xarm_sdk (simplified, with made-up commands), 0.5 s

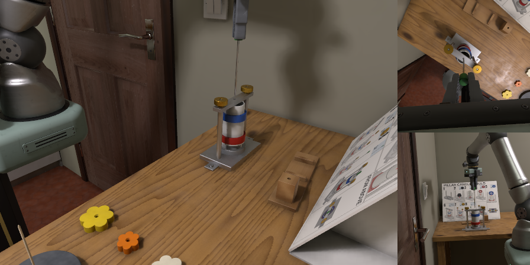R 258 -469 272, 0 0 -100, -76 -65 0, 14. Camera -245 -762 349, 70 55 -46, 61 -79 0
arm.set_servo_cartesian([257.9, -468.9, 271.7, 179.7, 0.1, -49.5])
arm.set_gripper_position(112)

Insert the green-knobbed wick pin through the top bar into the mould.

arm.set_servo_cartesian([257.9, -468.8, 228.1, 179.7, 0.0, -49.4])
arm.set_gripper_position(57)
